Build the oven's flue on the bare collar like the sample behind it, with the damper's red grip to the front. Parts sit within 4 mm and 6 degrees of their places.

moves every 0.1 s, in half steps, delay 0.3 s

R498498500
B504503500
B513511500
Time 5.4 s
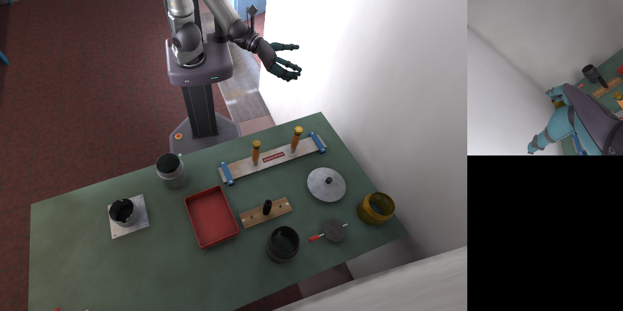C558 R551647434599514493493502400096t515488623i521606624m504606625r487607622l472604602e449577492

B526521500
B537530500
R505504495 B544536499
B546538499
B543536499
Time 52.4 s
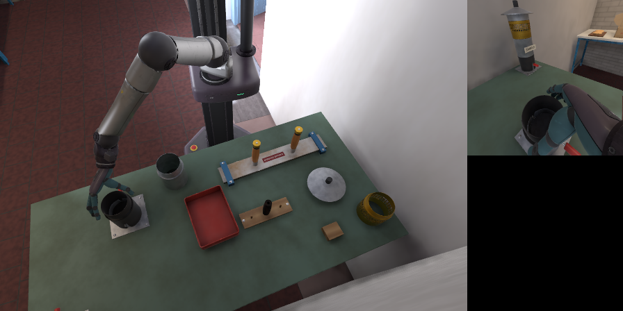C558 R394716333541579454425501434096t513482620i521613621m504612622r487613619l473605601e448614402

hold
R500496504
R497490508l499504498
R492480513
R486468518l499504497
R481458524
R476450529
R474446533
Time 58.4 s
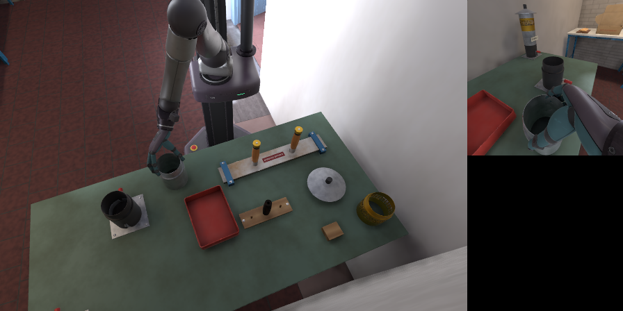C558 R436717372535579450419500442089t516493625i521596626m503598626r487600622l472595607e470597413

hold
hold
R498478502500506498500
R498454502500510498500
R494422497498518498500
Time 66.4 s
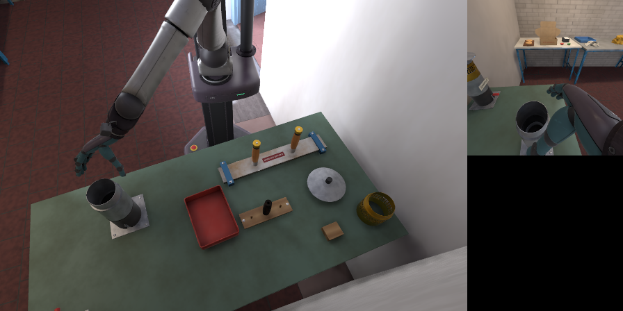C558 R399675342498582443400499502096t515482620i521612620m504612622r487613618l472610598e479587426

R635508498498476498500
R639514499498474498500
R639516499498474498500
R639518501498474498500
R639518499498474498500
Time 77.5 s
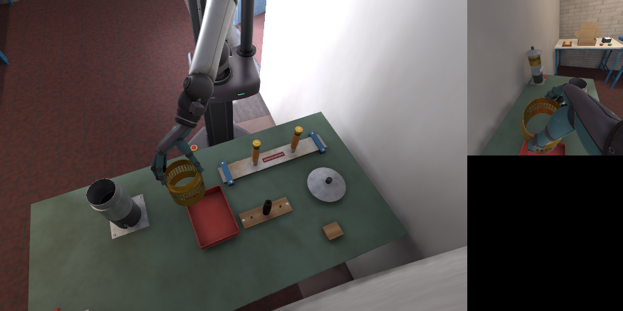C558 R459660333521575438405500468088t515491624i519594626m506594625r487595621l473588609e497581450

R359484501500522500500t500532504i501480500r500494501
R359488501500524500500
R359494501500524502500
R363500501498522502500
R375510501498520500500
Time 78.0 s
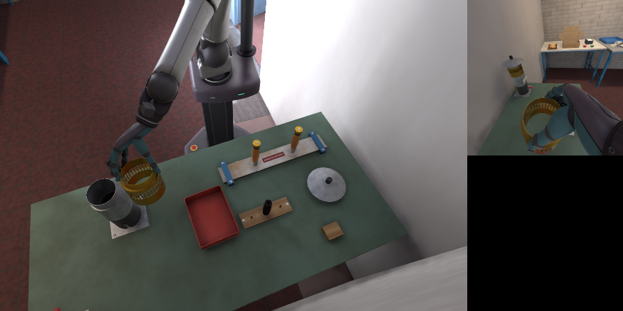C558 R430656333511576435402500483088t515491624i519594626m506594625r487595621l473588609e489581443

R389520503498518500500
R415530502500516500500
R439534503500512500500
R466526502500508500500
hold
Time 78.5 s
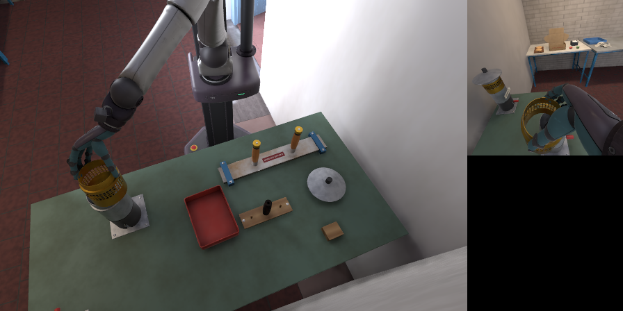C558 R403657332502575434400500498088t515491624i520594626m506594625r487595622l473588609e480585432

hold
Rt500531504i501480500m498491500r501495500
hold
hold
R500492504510502501500
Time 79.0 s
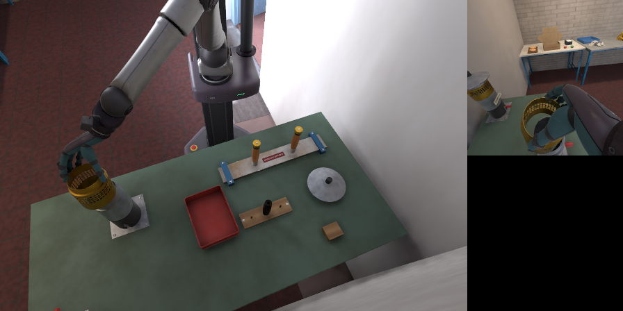C558 R394662332498575434400500503088t515491624i520594626m506594625r487595622l473588609e478587426

R500486504520502502500
R498482504526502503500e496500498
R500484502524500503500
R498488504516500502500
hold
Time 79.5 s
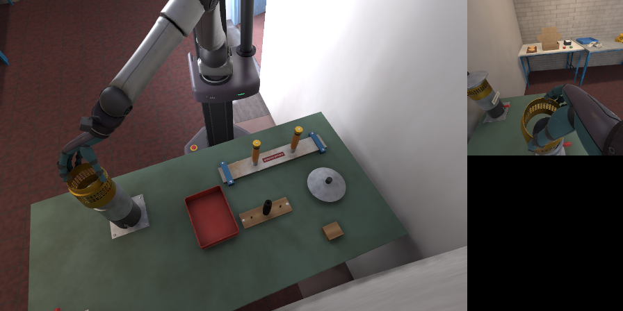C558 R394661332497579439400499504088t515491624i521593626m505594625r487595622l473588609e478588425

hold
R502496502
hold
hold
hold
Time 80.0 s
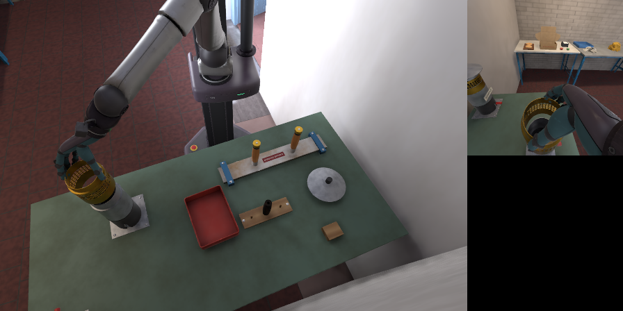C558 R394660333496584447400498504088t515491624i521593626m505594625r487595622l473588609e477588425

R500508502t500530504r502494500
R500518502498500502500
R500530502
R500534502
R500538504
R500538504
R500536504
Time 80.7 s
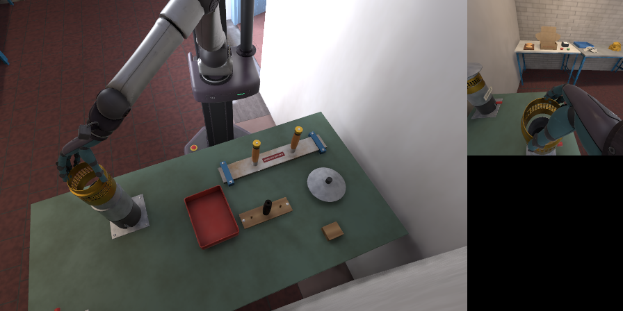C558 R394664333495584446400497504088t515491624i521593626m505594625r487595621l473588609e478589423

R500534502
R502528502
R502522502
hold
R500506504
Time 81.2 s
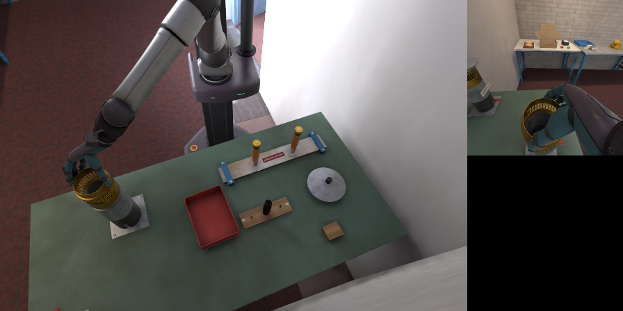C558 R394671333495584446400497504088t515491624i521593626m505594625r487595621l473588609e478591420

hold
hold
R500498502
hold
Rt500514503i500490501m499496500r501497500l500501500
Rt499500500i500499500m500499500r500500501l500501500
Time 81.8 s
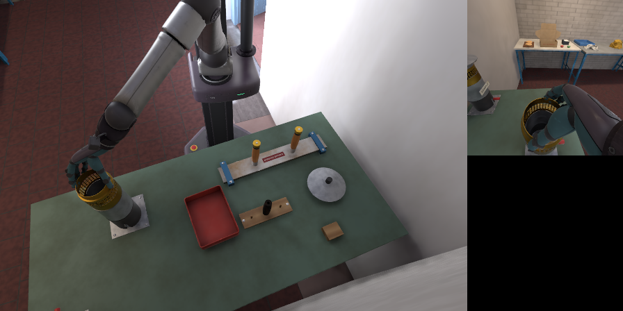C558 R394674333495584446400497504088t515490624i521593626m505594625r487595621l473588609e479592419

Rt500498499i500502500m500502500r500502500l500502499
Rt500497499i500504500m500505500r500504500l500503499
Rt500493496i500514497m500516498r500515498l499513494
Rt500486493i500517495m500517496r500516497l499521489
Rt500493496i500513496m500512497l499517491
Rt500500499l499511493
Rt500504502i500501499
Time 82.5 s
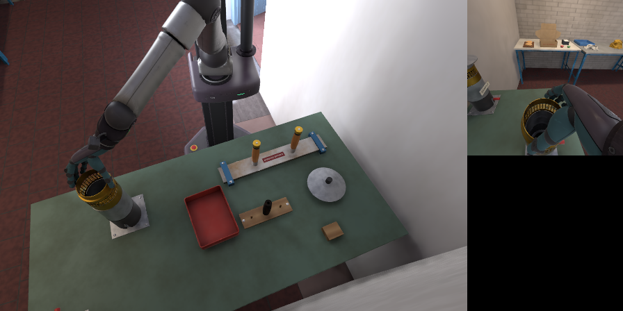C558 R394673333495584446400497504096t515482620i521606623m504608624r487609620l473598605e479592419

Rl500503497
Rt499502501
Rt500501500
R501494506
R501486510t500499500
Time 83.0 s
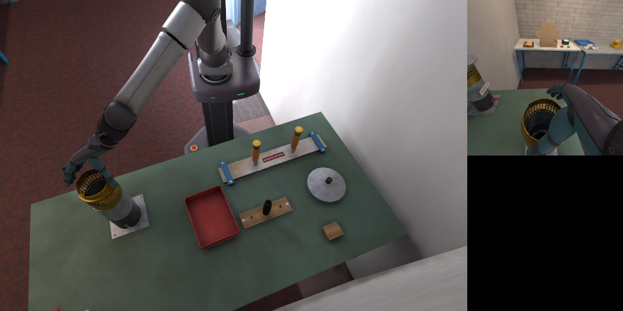C558 R394673333495584446400497504096t515482620i521611621m504612622r487613619l473607601e479592419

R502474518
R503462527
R502452532
R503444539
R501444538
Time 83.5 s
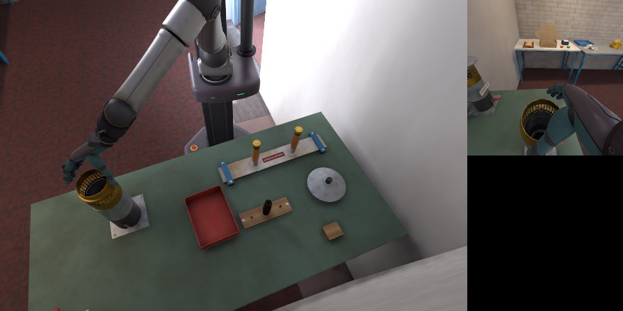C558 R394671334495584446400497504096t515481620i521612621m504612622r487613619l473607600e479591420

R504448535
R503460527
hold
hold
Rl499504497
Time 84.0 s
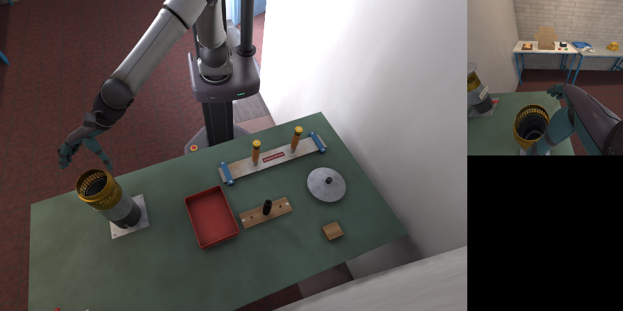C558 R395661341495584446400497504096t515481620i521612621m504612622r487613619l473607600e480585430

R500498502
hold
Rl499503498
Rt500501500i500499501r501498500
Rt500503501i501498502m500498501r500479502l500493504
Rt500505502i502496503m501496502r501448491l503460508
Rt500506503i502495503m502495503r502433462l507433489
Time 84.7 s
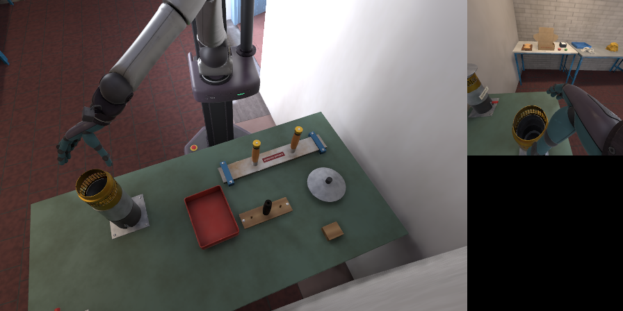C558 R395659342495584446400497504096t515482620i521612621m504612622r487613619l472610598e480584432

Rm502496502r503451447l506440460
Rt500502501r502480458l505469457
hold
hold
Rl501500498
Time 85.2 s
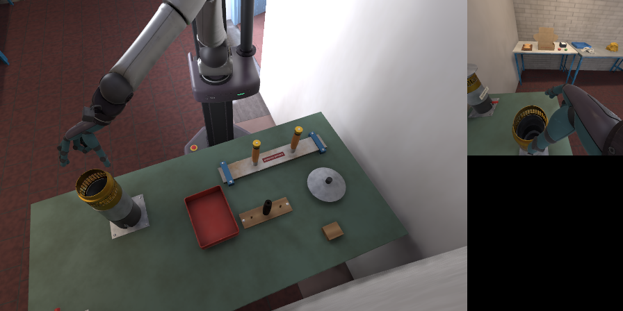C558 R395659342495584446400497504096t515488623i523606624m506607625r490540571l479538570e480584432

Rr500500499l501500498
hold
Rl500500498
hold
hold
Rl500501499
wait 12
R520492504500492500500t500508501i500494501m500495500
R543488507500486500500t500517501i500485501m500488500
R573494511498476498500t500516501i501485501m500488500
R595506514498472498500t500513500i501488500m500488500
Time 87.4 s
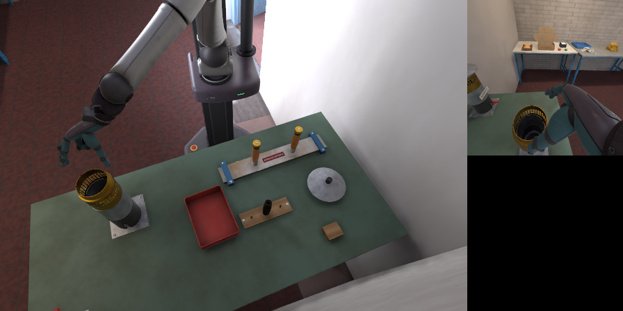C558 R395659342495584446400497504096t515488623i523606624m507607625r490540566l479539560e480584432

R615520514498466498500t500514500i500488500m500488500
R627530515498462498500t500513500i500488500m500488500
R633538516500460498500t500507500i500489500m500488500
R633542516500460496500t500504500i500495500m500490500
R633544516500460496500t500502500i500497500m500495500
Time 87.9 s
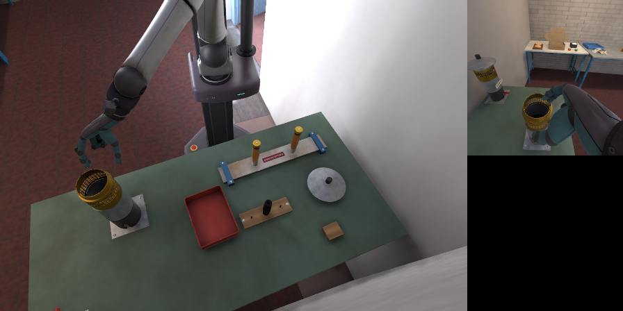C558 R409659344504584445401498489065t515508624i524587625m506590625r490540566l479539560e482581442

R635544514498458496500t500501500i500498500m500499500
R635546514498458496500t501511499i499492499m500495499r500500498l500500498
R635546514498458498500t500504500i500497500m500497500r500501500l500500499
R633548516498460498500t501513498i499494499m500492498r500500498l500500498
R635548514498460498500t500495500i500504500m500501500r500500501l500500501
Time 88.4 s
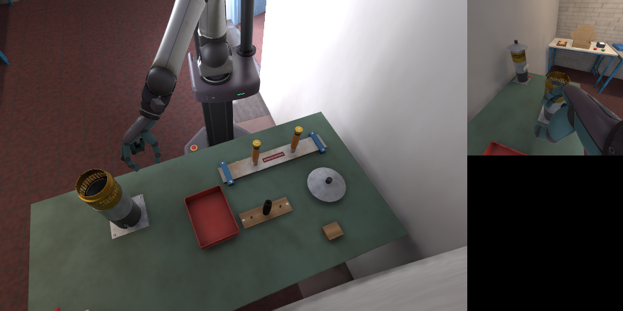C558 R440668347522583449409499459044t515517624i524575625m506577625r490540566l479539560e482578454

R633550514498460496500
R633550514500458496500m500504501
R633550514500458496500
R635550514498458496500
R635550514498460496500
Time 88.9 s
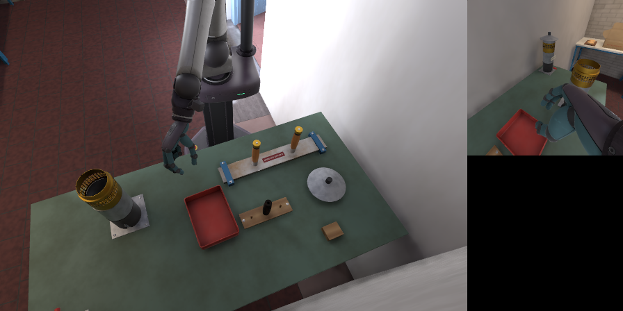C558 R468678349537582457424500435039t515520624i523574625m506574625r490540566l478539559e483578454

R635550514498460496500e530512455
R634550512498460498500
R634550512498458498500
R634550512498460496500
R634550512500460496500
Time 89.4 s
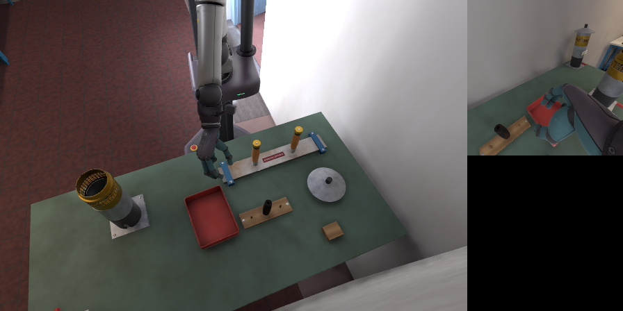C558 R496689352550581469446501416042t515518624i523575625m506575625r490540566l478539560e487580447

R634548512500460496500
R633548514498458498500
R633548514498458496500e549536442
R633550514498460496500
R634550512498460496500
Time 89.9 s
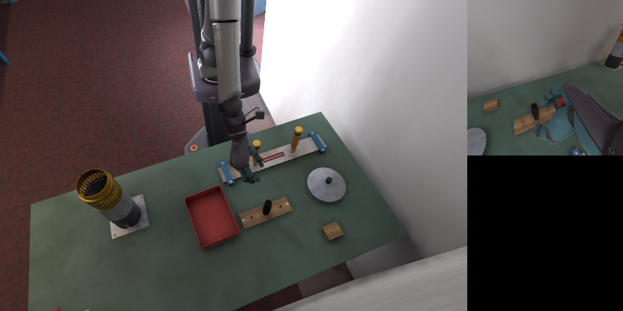C558 R521698355557580483469502405042t515518624i523575625m506575625r490540566l478539560e493584437

R634548512498460498500
R632548512498460498500
R632546512498460496500
R622544511498464496500
R608540509498468496500e536550454
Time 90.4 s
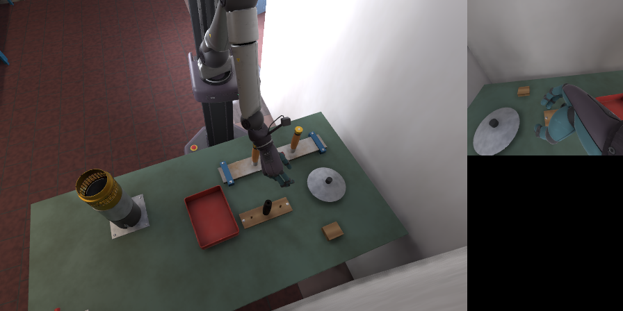C558 R549708358561579499498501400042t515518624i523575625m506575625r490540566l478539560e503592425

R588532509500474498500e531544463
R569524508500478498500
R542514505
hold
hold
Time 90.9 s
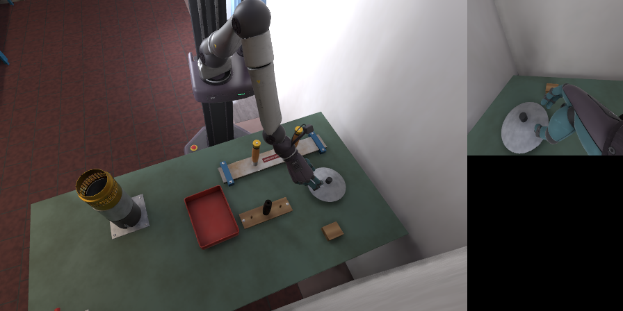C558 R573717360561578515523500403042t515518624i523575625m506575625r490540566l478539560e511602415

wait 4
R496498500
hold
hold
hold
R510512503
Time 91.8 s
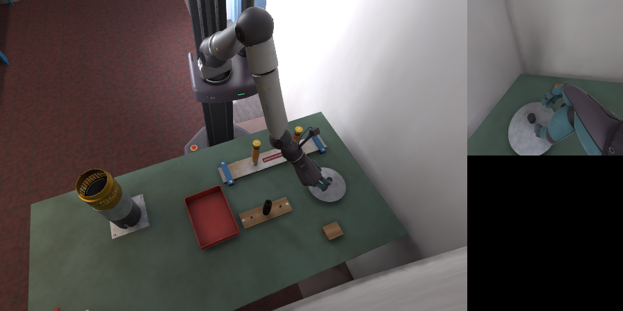C558 R579719361561577518528500404042t515518624i523575625m506575625r490540566l478539560e512605412

R523528507
R537546511
R543554513
R537548511498500500500
R529536510
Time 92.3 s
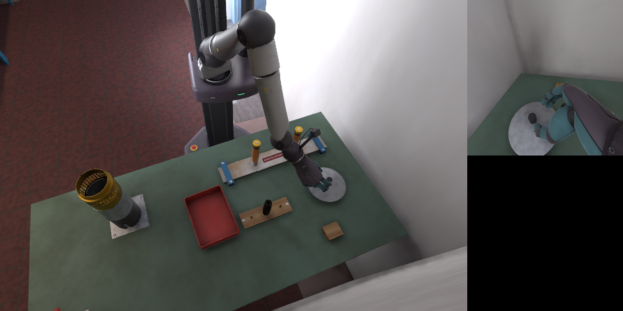C558 R581722361561577518528500404042t515518624i523575625m506575625r490540566l478539560e513606412

R517522506
hold
hold
Rt500506500i500495500m500495500
R498498502t500512500i500489500m500489500
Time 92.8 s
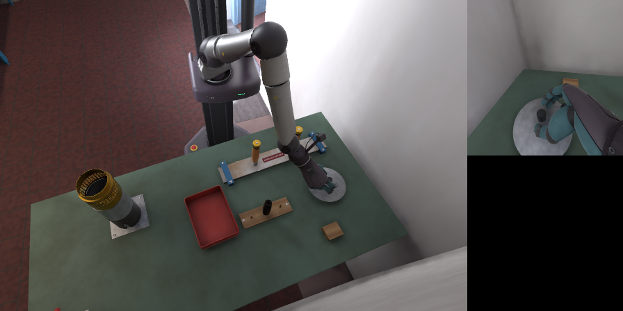C558 R588731362561577518529500404042t515518624i523575625m506575625r490540566l478539560e523614411

Ri500489500m500489500
Rt500510500i500489500m500489500
Rt500502500i500496500m500495500
Rt500496500i500496500m500497500
Rt500506498i500498499m500498498r500500499l501500499
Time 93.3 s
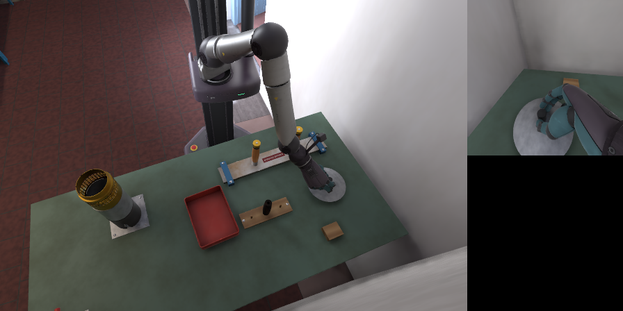C558 R588731362561578518529500404019t515529624i523563625m506563625r490540566l478539560e523614411

Rt501515496i499494498m499494497r500500497l501500497
Rt502522493i499491497m499491496
Ri498491497r500500497
Rt502520493i498489496m500490496r500500497l501501497
hold
Rr500500497
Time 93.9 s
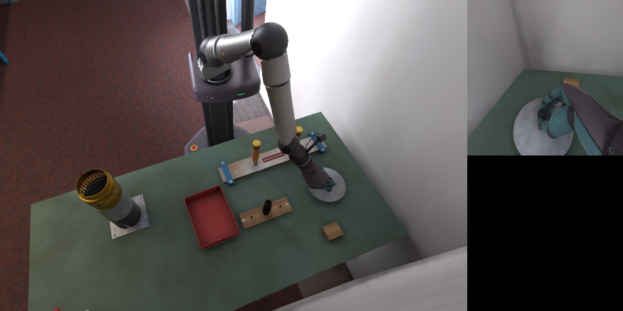C558 R588731363561578518529500404014t515531624i524561625m506561624r490540563l479539557e523614411

Rr500500497l500500498
hold
R496486502500502500500r500501498l500500498
R494466501500508500500
R486440500500514500500
R476414499500520498500r499501499l500501499
R458398499500526500500e474424567
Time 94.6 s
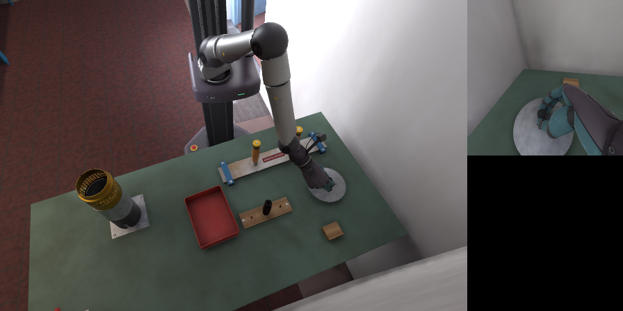C558 R588731362561578518528500404014t515531624i523561625m506561624r490540558l479540553e523614411

R438390496500530500500e464418578
R418392492500532500500r500501499l500501499e456420581
R402400490500532500500
R391408489500534500500
R385416488500534500500
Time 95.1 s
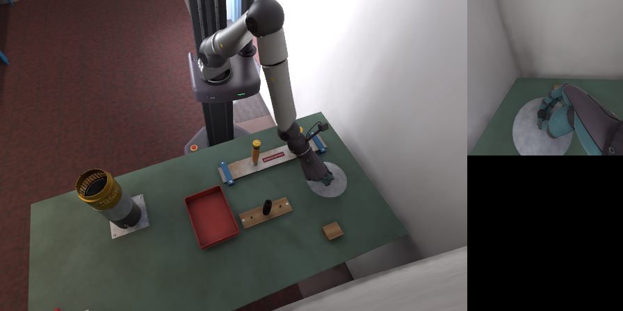C558 R582715362562578509514500401014t515531624i523561625m506560625r490542557l478541551e519601421

R381422487500534500500
R377430485500534500500
R373436485500534500500
R371440486500534500500
R371442486500534500500
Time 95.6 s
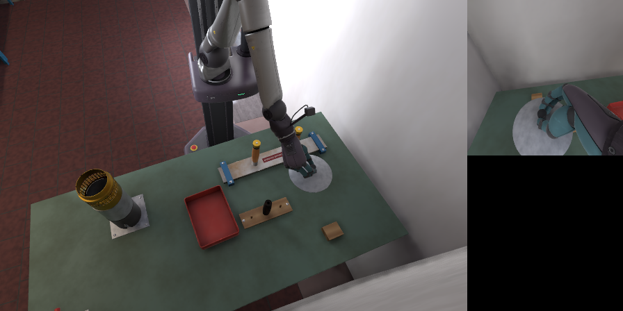C558 R561697358563578494491500400014t515531624i523561625m506560625r490542556l478542551e507587437

R369446486500534500500
R369448484500534500500
R369452484500534500500
R367454484500534500500
R367454486500534500500
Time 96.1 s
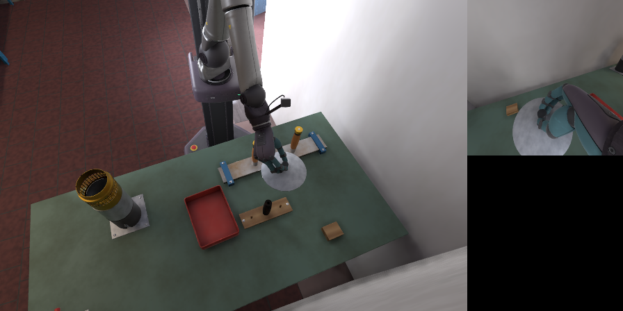C558 R532683354559578478465500406014t515531624i523561625m506560625r490542556l478542551e493580451

R365454484500534500500
R367456484500534500500
R367456484500536500500
R367456484500536500500
R367456484500534500500
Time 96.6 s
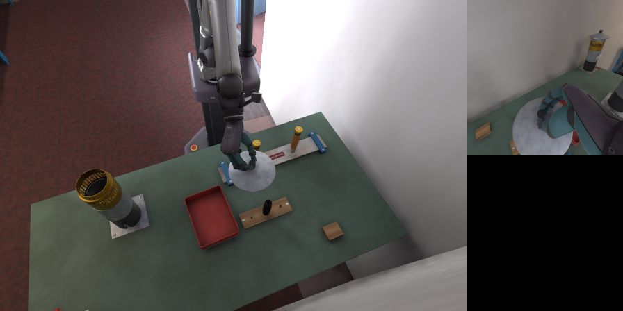C558 R506674350552578464444500417014t515531624i523561625m506560625r490542556l478542551e486578459

R365456482500534500500
R365456482500534500500
R367456482498536500500
R367458482500536500500
R367458482500536500500
